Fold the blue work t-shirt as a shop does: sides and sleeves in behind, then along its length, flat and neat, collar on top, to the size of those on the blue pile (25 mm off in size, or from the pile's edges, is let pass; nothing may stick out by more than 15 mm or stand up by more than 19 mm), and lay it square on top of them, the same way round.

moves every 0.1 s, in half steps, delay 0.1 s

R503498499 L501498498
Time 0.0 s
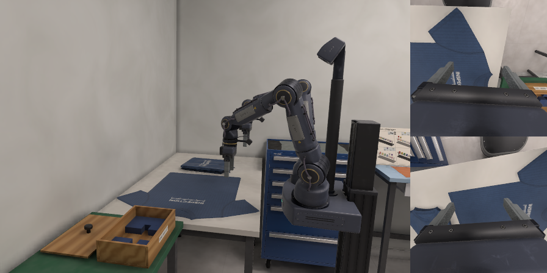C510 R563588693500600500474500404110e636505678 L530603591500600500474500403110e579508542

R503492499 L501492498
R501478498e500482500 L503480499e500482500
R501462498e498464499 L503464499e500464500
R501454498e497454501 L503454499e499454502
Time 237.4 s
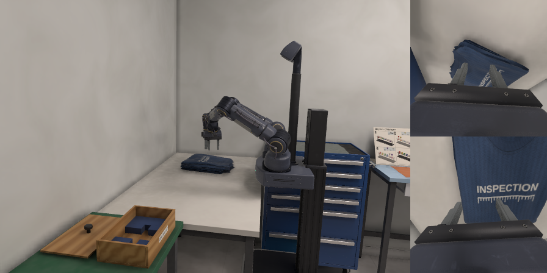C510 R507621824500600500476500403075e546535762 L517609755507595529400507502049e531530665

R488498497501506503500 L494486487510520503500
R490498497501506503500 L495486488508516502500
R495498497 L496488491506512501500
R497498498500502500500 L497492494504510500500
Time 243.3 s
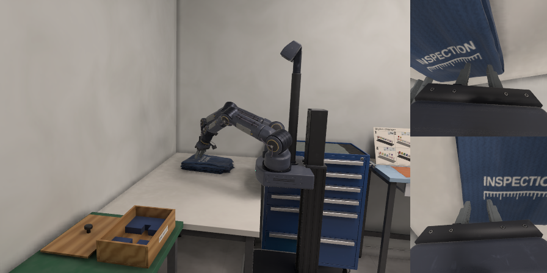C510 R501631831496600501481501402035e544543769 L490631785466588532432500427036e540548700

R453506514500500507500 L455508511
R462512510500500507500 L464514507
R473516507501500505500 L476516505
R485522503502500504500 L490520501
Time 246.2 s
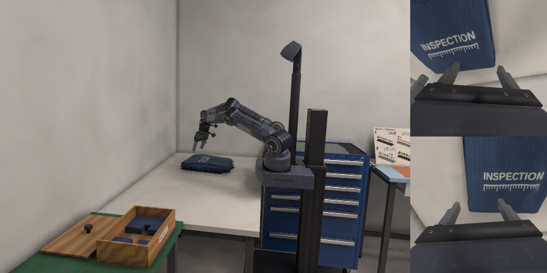C510 R503615831497600501481501402085e548535767 L491615782475595518443501418086e543546703

R549474487499500495500 L541472482495492493500
R536482491 L531480486497494494500
R519492495 L517490491498498496500
hold
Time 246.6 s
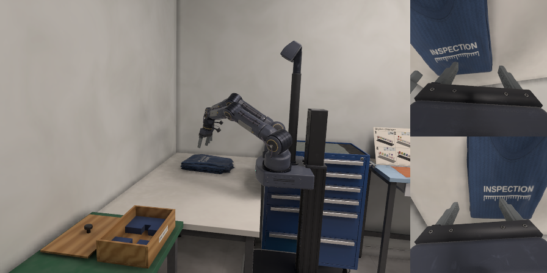C510 R513610829500600500481500402090e551528764 L499609779479597513448500414090e544539700

R502498497
hold
R505496496 L504498498
R512492495 L511494493
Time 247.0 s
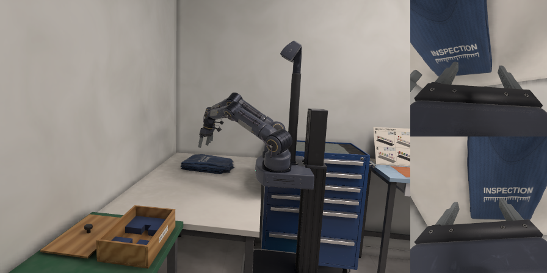C510 R514610829500600500481500402090e551527763 L500609778479597512448500414090e544539700

R522488494501500503500 L521488487
R534482490 L531482479
R545478487500500504500 L541478473
R553472484501500505500 L549474468
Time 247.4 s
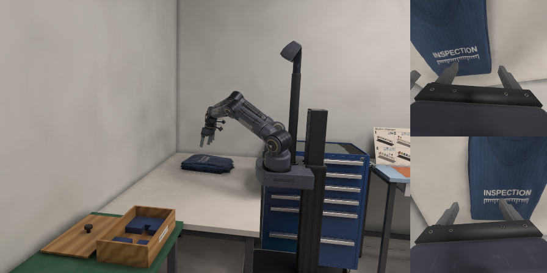C510 R518608828499600500481500402090e554524762 L504607776479597512448500414090e545534698

R558470483501500505500 L554472467
R560470484501500505500 L555472465
R560470484501500505500 L555472465
R561470482501500505500 L557472466
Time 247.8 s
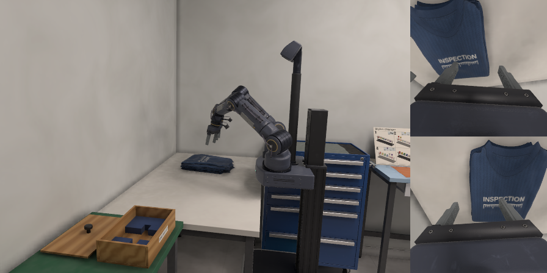C510 R529603825495600501481500402090e561514758 L514602770479597513448500414090e548523690

R560470484504500505500e551456483 L557472466e516464468
R560470484502500504500 L554472467
R560470484501500505500e543468478 L554472467
R555472485501500505500e528480472 L550476469
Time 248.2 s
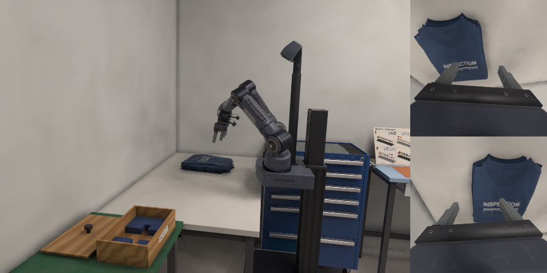C510 R541597822491600503481501402090e572505754 L525596763479597513448500414090e552514683

R550474485502500504500e527482474 L548478470
R538480487501500503500e525484485 L535482476
R528484491 L526486483
R516492496 L515492490
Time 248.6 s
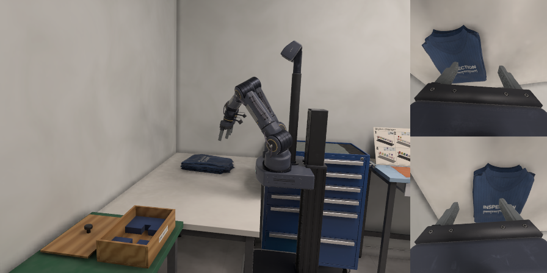C510 R551592820487599504481502402090e579500749 L534592758479597513448500414090e557508677

R506496497500500500500
hold
hold
hold
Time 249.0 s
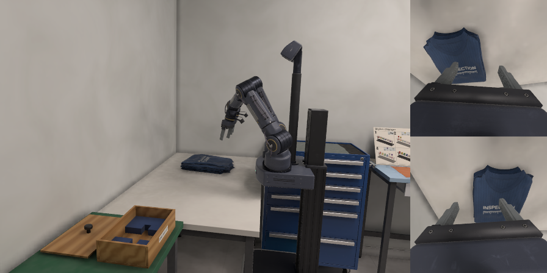C510 R553591820487599504481501402090e580500749 L536591757479597513448500414090e558507677

hold
hold
hold
hold
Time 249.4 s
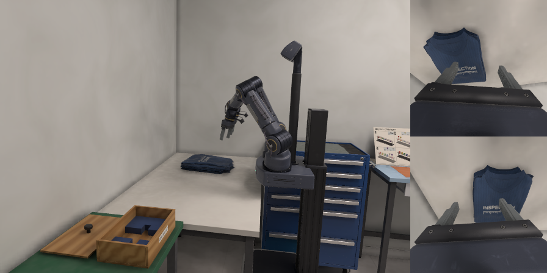C510 R553591820487599504481501402090e580500749 L536591757479597513448500414090e558507677

hold
hold
hold
hold
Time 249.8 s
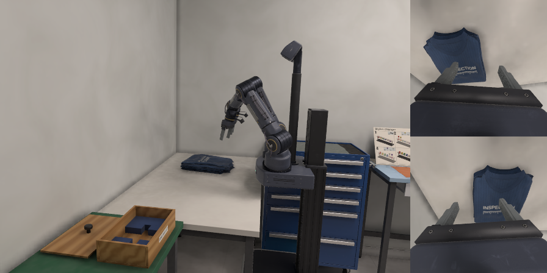C510 R553591820487599504481501402090e580500749 L536591757479597513448500414090e558507677

done
